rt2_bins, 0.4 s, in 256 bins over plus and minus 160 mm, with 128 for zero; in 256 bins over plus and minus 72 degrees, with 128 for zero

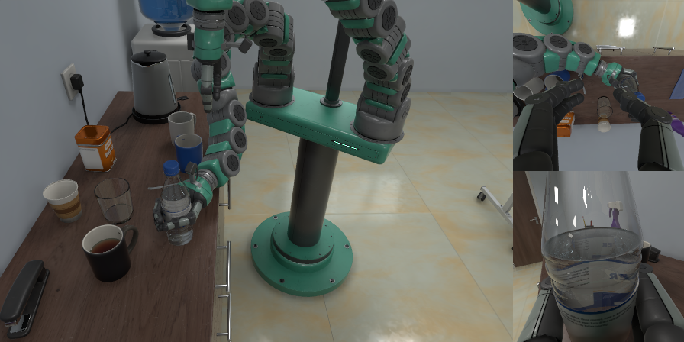R 837 -29 92, 99 12 1, 12 -99 0, 0, tips 0 -9 143, 12 5 144, -12 6 145. L 652 -39 308, 5 -1 -100, 85 53 3, 42, tips 0 30 146, 12 -29 147, -12 -29 147. Camera 1179 397 635, -68 -40 -61, -53 85 4

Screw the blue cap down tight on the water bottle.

0 134 130 125 128 128 128 255 128 128 128 128 128 128 128 128 128 128 128 128 128 128 128 170 128 128 128 128 128 128 128 128 128
